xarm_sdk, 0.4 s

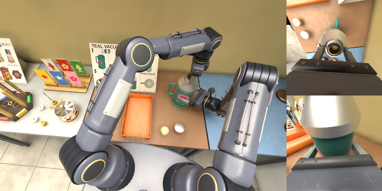R 539 -126 105, 45 85 -27, 88 -47 0, 103. L 541 -126 244, 0 0 -100, 100 -8 0, 62. Base. Head 13 58. Camera 41 14 799, 51 12 -85, 22 -97 0
right.set_servo_cartesian([539.5, -126.1, 105.3, -179.7, -74.1, 61.7])
right.set_gripper_position(799)
left.set_servo_cartesian([540.7, -125.6, 244.2, 179.9, 0.0, 85.6])
left.set_gripper_position(480)
base.move(0.0, 0.0, 0.0)
head.move(12.9, 58.0)

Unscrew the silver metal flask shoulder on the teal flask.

right.set_servo_cartesian([539.3, -125.8, 104.8, -179.7, -74.1, 61.9])
right.set_gripper_position(722)
left.set_servo_cartesian([540.9, -126.0, 244.0, 180.0, 0.0, 61.6])
left.set_gripper_position(171)
base.move(0.1, -0.1, 0.0)
head.move(12.8, 57.8)
